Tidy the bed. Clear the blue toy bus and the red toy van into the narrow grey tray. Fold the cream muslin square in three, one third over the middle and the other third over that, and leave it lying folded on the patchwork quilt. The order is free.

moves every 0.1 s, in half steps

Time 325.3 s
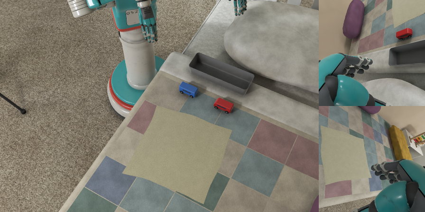C558 R480745471500600500526500403063t510492581i514569582m503570583r492570580l481569568e423725486 L552759510500600500474500597063t510508581i514431582m503430583r492430580l481431568e548759567

R496500502 L498498501
Lt500501500i500498500
Lt500505498i500493497m500496498r500498499
R498498501 Lt500511494i500488493m500490494r500493496l500496498
Lt499514491i500482488m500487492r500487492l499492494
Lt500512490i500489491m500488492r500486491l498488490
Li500492493m500491493r500491494l498489489
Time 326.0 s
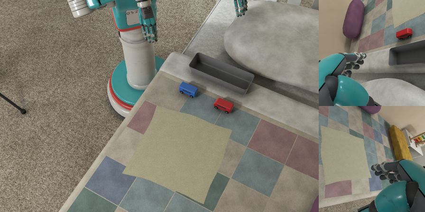C558 R480745471500600500526500403063t510492581i514569582m503570583r492570580l481569568e423725486 L552759510500600500474500597063t509522573i514415573m503417575r492418573l481424562e548759566

Li500496496r500494495l499493492
Li500499498
hold
R498506501 L496504502e503506497
R498518501e508530488 L498518501e505526487
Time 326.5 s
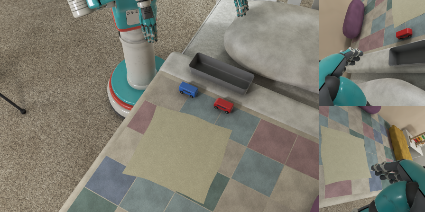C558 R480745471500600500526500403063t510492581i514569582m503570583r492570580l481569568e423725486 L552759510500600500474500597063t510525569i514413570m503412571r492412568l480418556e548759566

R498536501e511552480 L498534501e506548480
R497548499e510562478 L497546499l500498498e506560480
R498556501e508562479 L498554501e503564483
R496548502e506554484 L498548501e504556485
R497542503e507550486 L496540502500500500500e503552483
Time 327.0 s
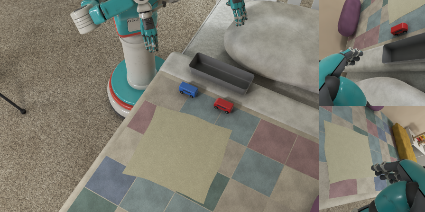C558 R480758470500600500526500403063t510492581i514569582m503570583r492570580l481569568e425739481 L552771510500600500474500597063t510525569i514413570m503412571r492412568l480417554e549775563

R497536503e508546488 L497536503e505548482
R497534503e509546490 L497534503e505548482
R497526503e509544491 L497526503e507542477
R497512503e508530494 Le506526480
R497500503
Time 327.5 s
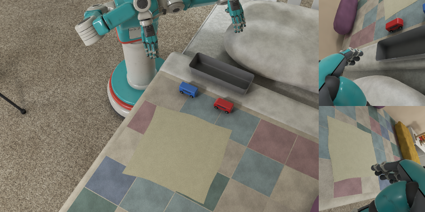C558 R480765470500600500526500403063t510492581i514569582m503570583r492570580l481569568e426750479 L552779510500600500474500597063t510525569i514413570m503412571r492412568l479417554e550786558

L497498503
hold
hold
hold
L495512478487498495500
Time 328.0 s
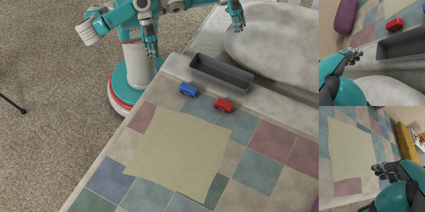C558 R480765471500600500526500403063t510492581i514569582m503570583r492570580l481569568e426750479 L552779510500600499474501597063t510525569i514413570m503412571r492412568l479417554e550786557

L490528454474496492500
L488542433466494489500
L487548422461492487500
L485550417456492485500
L484550415457492486500
